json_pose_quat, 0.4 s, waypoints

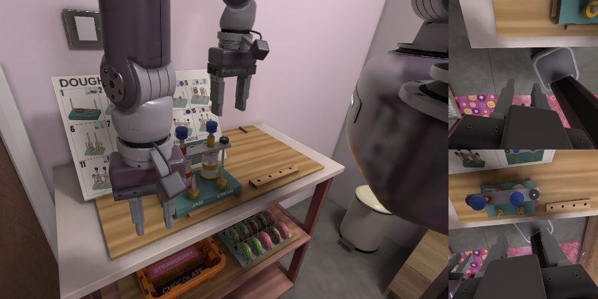R 390 -73 268, 0 0 -100, -35 -94 0, 59. L 366 191 151, 1 0 -100, -60 -80 -1, 33. Base. Camera 148 371 438, 42 -76 -49, -85 -52 7
{"right": {"position": [0.390, -0.073, 0.268], "rotation": [0.001, 0.984, -0.176, 0.002], "gripper": 0.059}, "left": {"position": [0.366, 0.191, 0.151], "rotation": [0.002, -0.949, 0.315, -0.004], "gripper": 0.033}, "base": [0.000, 0.000, 0.000]}

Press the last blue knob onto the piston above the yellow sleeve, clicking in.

{"right": {"position": [0.362, -0.063, 0.277], "rotation": [-0.002, 0.985, -0.174, 0.002]}, "left": {"position": [0.367, 0.190, 0.151], "rotation": [0.001, -0.950, 0.313, -0.001]}, "base": [0.001, 0.000, 0.001]}
